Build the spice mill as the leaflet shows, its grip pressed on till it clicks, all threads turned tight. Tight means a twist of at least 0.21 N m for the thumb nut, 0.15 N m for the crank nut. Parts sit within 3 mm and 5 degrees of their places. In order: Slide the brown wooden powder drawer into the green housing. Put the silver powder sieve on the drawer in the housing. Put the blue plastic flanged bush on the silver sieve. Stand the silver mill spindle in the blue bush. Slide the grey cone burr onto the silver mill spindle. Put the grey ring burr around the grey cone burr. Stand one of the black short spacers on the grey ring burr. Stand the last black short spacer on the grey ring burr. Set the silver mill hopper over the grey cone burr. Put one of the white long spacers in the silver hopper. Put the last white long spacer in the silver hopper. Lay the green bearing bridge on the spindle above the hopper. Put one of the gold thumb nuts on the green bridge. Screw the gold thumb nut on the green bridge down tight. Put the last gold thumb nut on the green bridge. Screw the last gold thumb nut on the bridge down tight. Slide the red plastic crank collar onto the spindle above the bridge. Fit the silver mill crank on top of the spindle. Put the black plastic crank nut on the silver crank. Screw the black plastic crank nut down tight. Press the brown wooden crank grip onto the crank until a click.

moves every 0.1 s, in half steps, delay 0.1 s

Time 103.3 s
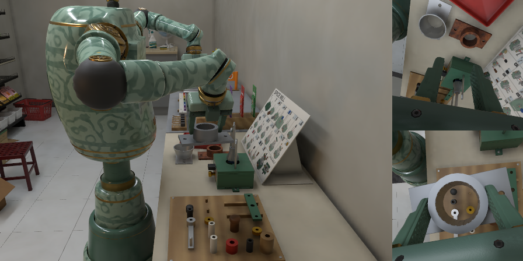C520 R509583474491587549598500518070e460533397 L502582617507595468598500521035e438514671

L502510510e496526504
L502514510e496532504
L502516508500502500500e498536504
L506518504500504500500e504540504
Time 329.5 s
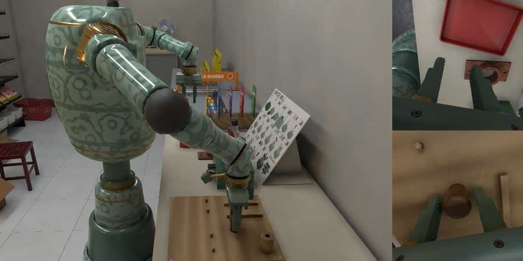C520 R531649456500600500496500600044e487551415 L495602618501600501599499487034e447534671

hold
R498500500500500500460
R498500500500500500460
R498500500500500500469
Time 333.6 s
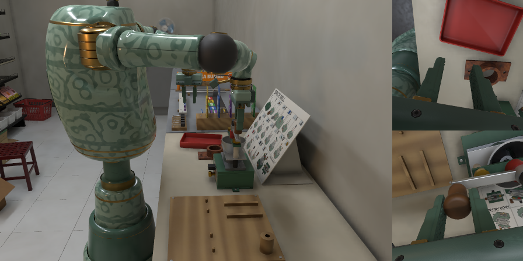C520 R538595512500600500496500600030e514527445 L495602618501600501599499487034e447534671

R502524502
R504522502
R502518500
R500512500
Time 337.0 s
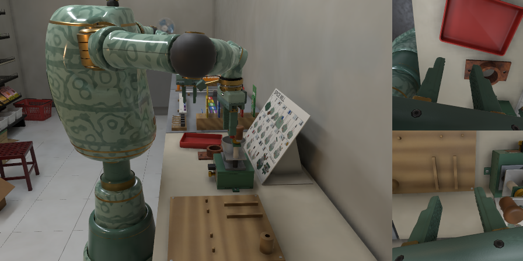C520 R525591484501600501473499596044e494526415 L495602618501600501599499487034e447534671

R452534400498474500500
R452540402498476500500
R456540408498476500500
R465532426500480502500
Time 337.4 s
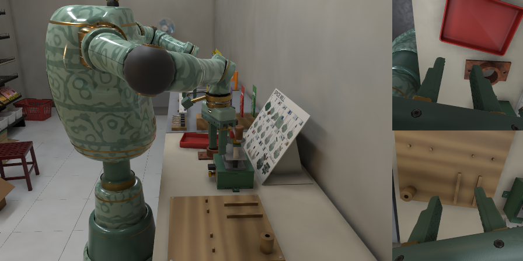C520 R515598463501600500455500589044e473530402 L495602618501600501599499487034e447534671

R474524447500486502500
R487512471
R496504492498498500500
hold
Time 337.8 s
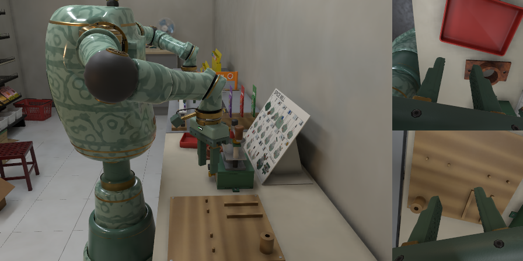C520 R511603453501600500447500585044e465530399 L495602618501600501599499487034e447534671

hold
R498498500
hold
hold
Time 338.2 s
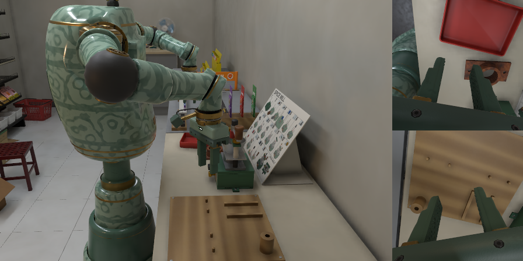C520 R511603453501600500447500585044e465530399 L495602618501600501599499487034e447534671

hold
hold
hold
hold
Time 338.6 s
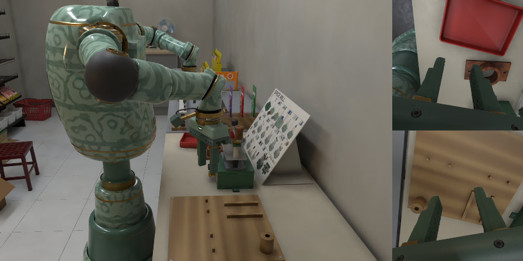C520 R510603453501600500447500585044e465530399 L495602618501600501599499487034e447534671

R500500500
hold
hold
hold
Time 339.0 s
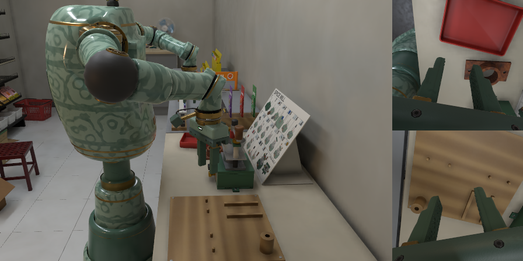C520 R511603453501600500447500585044e465530399 L495602618501600501599499487034e447534671

done
